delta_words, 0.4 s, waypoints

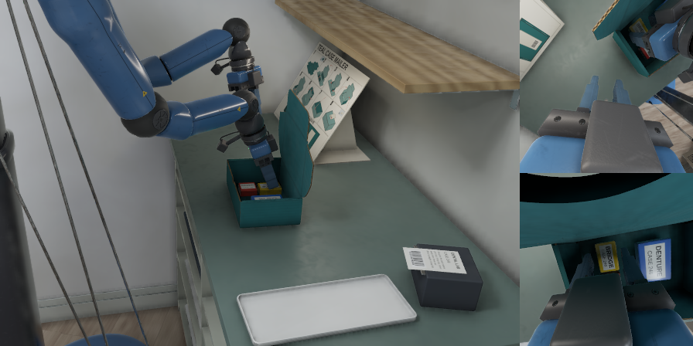R 61 689 1328, 35 93 7, 19 0 -98, 52. L 5 562 1476, 23 96 -16, -64 3 -77, 30. Base. Camera 735, 2 45 89, 100 -5 0

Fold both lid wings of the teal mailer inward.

R up 62 near 21 ccw 8 tipright 1 L right 27 up 37 near 18 cw 17 tipright 3 open 6 B500500500
